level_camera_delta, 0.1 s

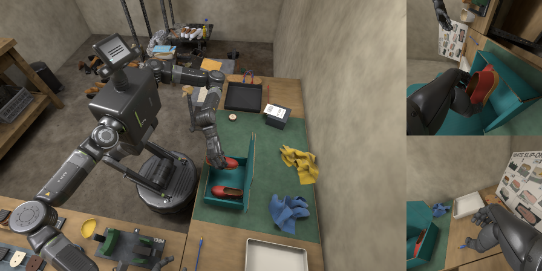R -132 791 29, 50 61 61, 77 0 -63, 40, tips 15 20 124, 21 74 125, 4 75 125, -13 75 122, -27 77 109. L 42 848 448, 55 82 -15, 27 0 96, 43, tips 15 -18 124, 21 -76 125, 4 -77 125, -12 -71 121, -27 -73 110. Base. Camera 981, -4 81 58, 100 5 0

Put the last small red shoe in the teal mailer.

R500499501500500500501t500500500i500500500m500500500r500500500l500500501 L500499501500500500485t499484497i500508499m500505499r500502500 B499485495
